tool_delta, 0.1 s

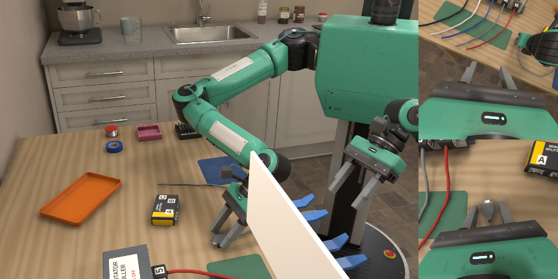R 28 631 699, -56 79 -24, -40 0 92, 48. L 288 479 654, -59 74 -33, -49 0 87, 54. Camera 653, 0 47 88, 100 0 0

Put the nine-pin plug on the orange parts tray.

R500501500500500500463 L500500500
